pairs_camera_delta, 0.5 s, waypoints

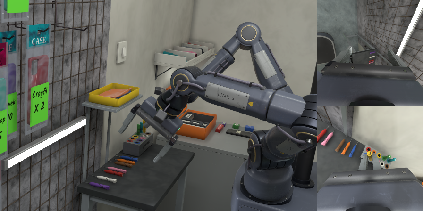R -49 71 1754, -73 55 40, -9 -66 75, 13. L -49 101 1151, -54 72 44, -77 -63 11, 110. Base. Camera 713, 10 -95 -28

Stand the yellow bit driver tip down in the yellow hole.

R: position x=-32 y=-17 z=+78 rotation rx=-25.6 ry=+19.5 rz=+13.6 grip=-3 | L: position x=+0 y=+0 z=+0 rotation rx=-0.1 ry=-0.1 rz=+0.1 | base forward=+0 left=+0 turn_left=+0.0
